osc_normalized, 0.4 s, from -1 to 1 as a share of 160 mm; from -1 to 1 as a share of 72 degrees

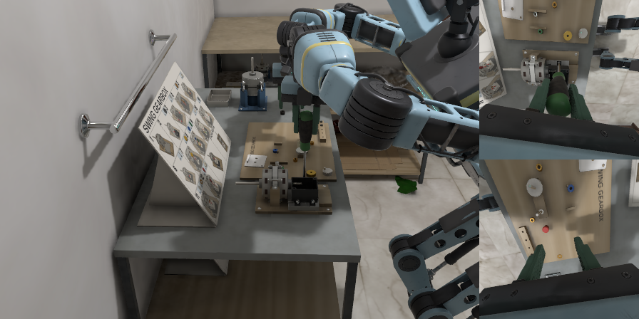R 482 -269 126, 0 0 -100, 100 -6 0, 52. L 472 21 193, -1 1 -100, -97 25 1, 33. Base. Camera 596 1053 721, 3 -86 -51, -100 -1 -3

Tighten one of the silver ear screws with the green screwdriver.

[0.000, 0.000, 0.000, 0.000, 0.000, 0.000, 0.06, 0.003, 0.004, -0.040, 0.000, 0.000, 0.000, 1.00, 0.000, 0.000, 0.000]
